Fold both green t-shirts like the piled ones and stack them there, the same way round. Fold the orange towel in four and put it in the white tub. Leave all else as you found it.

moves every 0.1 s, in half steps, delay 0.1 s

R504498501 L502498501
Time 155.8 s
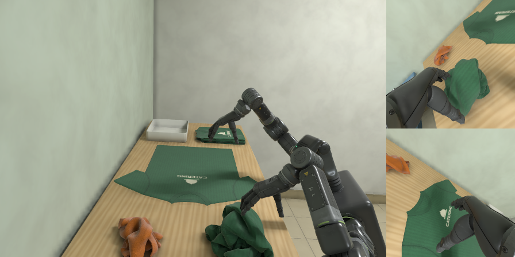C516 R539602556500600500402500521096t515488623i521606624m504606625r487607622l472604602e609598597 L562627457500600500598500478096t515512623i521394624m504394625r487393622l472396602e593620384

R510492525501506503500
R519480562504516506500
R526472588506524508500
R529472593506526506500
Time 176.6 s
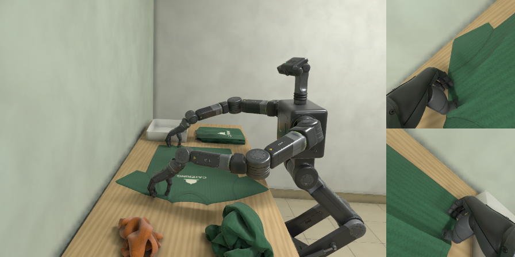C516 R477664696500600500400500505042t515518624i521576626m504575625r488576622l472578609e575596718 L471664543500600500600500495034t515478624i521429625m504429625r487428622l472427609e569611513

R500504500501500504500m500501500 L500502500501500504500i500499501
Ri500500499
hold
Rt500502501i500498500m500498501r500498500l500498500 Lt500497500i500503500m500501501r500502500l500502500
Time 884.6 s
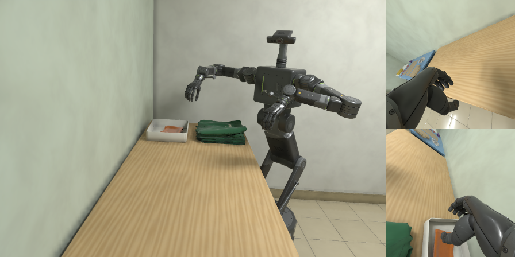C516 R507595742490599491451487414058t515510624i521583625m504583625r488584622l472586609e555552838 L606604624489599491578514561040t514481624i521426625m504425625r487425622l472423610e703570612

R561492428494520498500i500501500l500501500e453546446
R561494428496522501500e447548433
R561494428496522501500t500499500
R561494428496520499500
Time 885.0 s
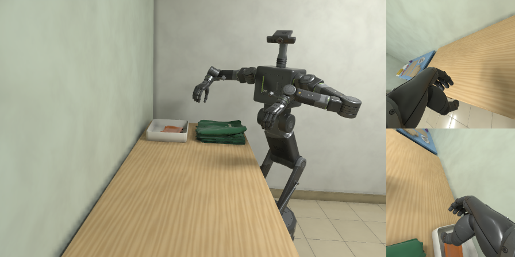C516 R522593725489599489438484423058t515510624i521584625m504584625r488584622l472587609e545562828 L606604624489599491578514561040t514481624i521426625m504425625r487425622l472423610e703570613

R557492433496518499500
R536494458497512501500
R514498484
R502500501
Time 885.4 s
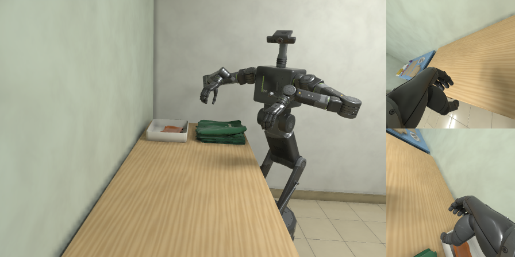C516 R533592712487598488429482432059t515510624i521584625m504584625r488584622l472587609e536572808 L606605624489599491578514561040t514481624i521426625m504425625r487425622l472423610e703570613

hold
hold
hold
hold
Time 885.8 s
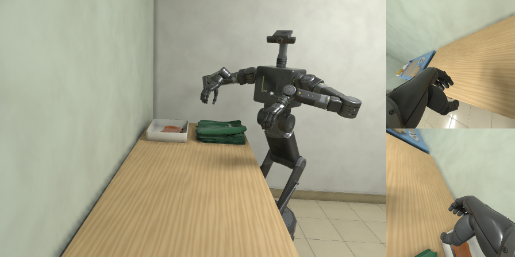C516 R533592712487598488428482433059t515510624i521584625m504584625r488584622l472587609e535572808 L606604624489599491578514561040t514481624i521426625m504425625r487425622l472423610e703570612

R499502502
hold
hold
hold
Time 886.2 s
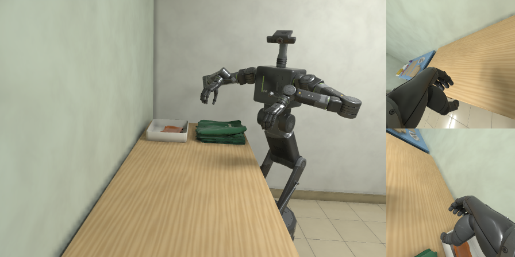C516 R533592712487598488428482432059t515510624i521584625m504584625r488584622l472587609e536572808 L606604624489599491578514561040t514481624i521426625m504425625r487425622l472423610e703570612

B499500497
B497501489
B493503477
B489504465
R504496501500500500500 B486505454
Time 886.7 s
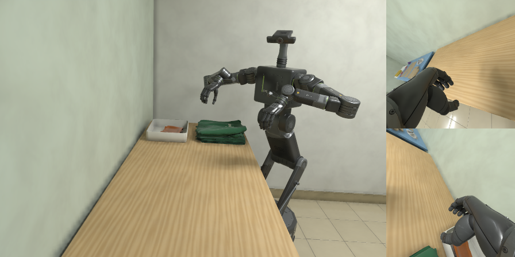C516 R533593717487598489426482435059t515510624i521584625m504584625r488584622l472587609e540572812 L603605626489599492580514558040t514481624i521426625m504425625r487425622l472423610e700570611

B484507445
B481508437
B479509431
B479509427
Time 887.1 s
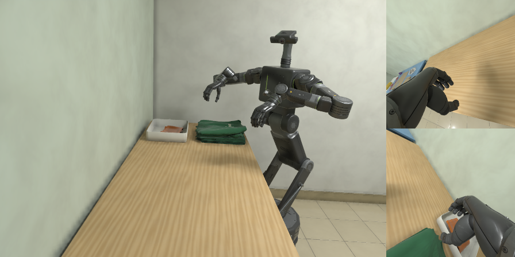C516 R539592737485598491416483448059t515510624i521584625m504584625r488584622l472587609e561572830 L593604636488599494589514544040t514481624i521426625m504425625r487425622l472423610e687570606

B478510424
B478510423
B478509426
B479508430
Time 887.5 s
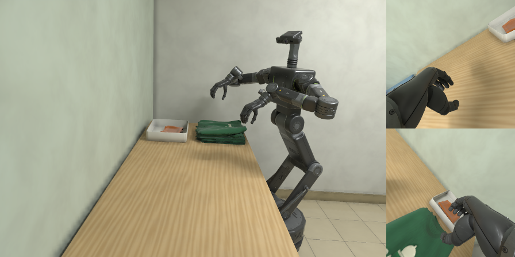C516 R553592764483598494407482468059t515510624i521584625m504584625r488584622l472587609e596572849 L583604653486599497596514523040t514481624i521426625m504425625r487425622l472423610e667570602

B481508435
B483508442
B485506450
B488504461
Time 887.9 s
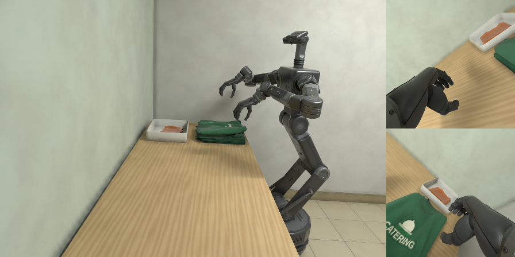C516 R570592784482598498402482488059t515510624i521584625m504584625r488584622l472587609e629572859 L577604669486599499599514503040t514481624i521426625m504425625r487425622l472423610e649570602

B492503473
B496502484
R497500501
hold
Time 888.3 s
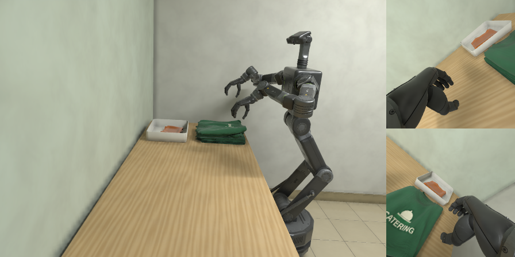C516 R579592791482598500402482497059t515510624i521584625m504584625r488584622l472587609e644572861 L576604677486599501599514494040t514481624i521426625m504425625r487425622l472423610e641570604

hold
hold
hold
hold
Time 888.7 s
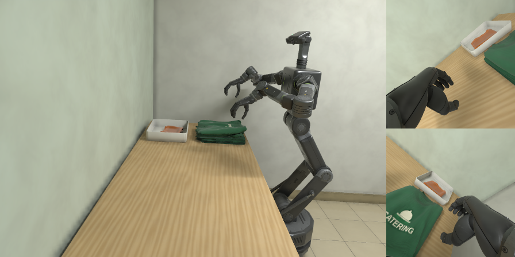C516 R579592791483598500402483497059t515510624i521584625m504584625r488584622l472587609e644572861 L575605677486599501599514494040t514481624i521426625m504425625r487425622l472423610e641570604

B501500505
B504499515
B508497527
B512496538
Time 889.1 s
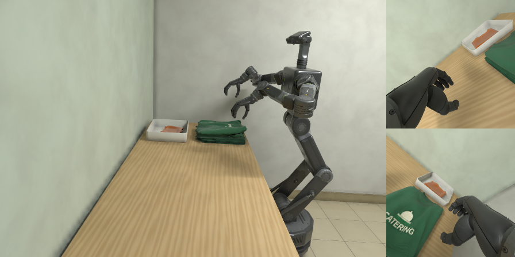C516 R577592790482598499402482495059t515510624i521584625m504584625r488584622l472587609e641572861 L576604675486599501599514496040t514481624i521426625m504425625r487425622l472423610e642570603

B515496549
B517495558
B519494566
B521494571
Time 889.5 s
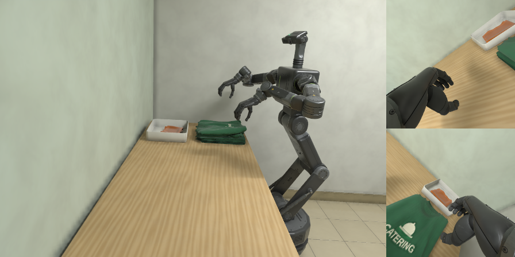C516 R564592777483598497403482481059t515510624i521584625m504584625r488584622l472587609e617572856 L579604663486599499599514510040t514481624i521426625m504425625r487425622l472423610e655570602

B522494574
B523494576
B523494575
B522494574
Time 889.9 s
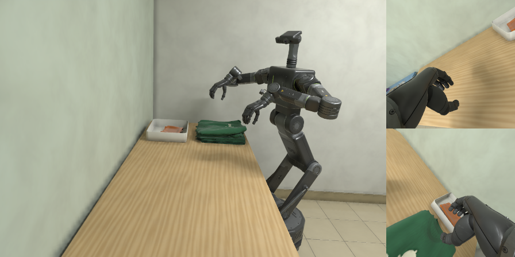C516 R547592753484598493410482460059t515510624i521584625m504584625r488584622l472587609e582572842 L587604646487599495594514532040t514481624i521426625m504425625r487425622l472423610e676570603

B520495569
B518495562
B516495555
B514496546
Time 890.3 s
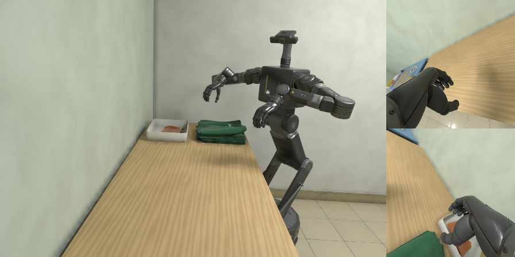C516 R537592727486598490421483441059t515510624i521584625m504584625r488584622l472587609e552572822 L599605631488599493585514551040t514481624i521426625m504425625r487425622l472423610e694570608

B511497535
B507498523
B503499511
hold
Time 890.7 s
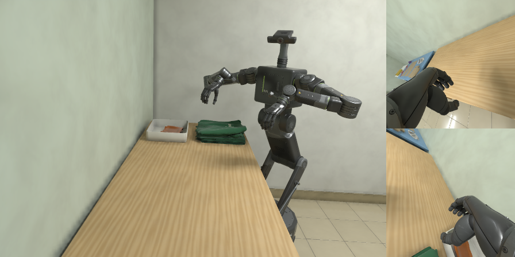C516 R533592713487599488428483433059t515510624i521584625m504584625r488584622l472587609e537572809 L606605624489599492579514560040t514481624i521426625m504425625r487425622l472423610e704570612

hold
hold
hold
hold
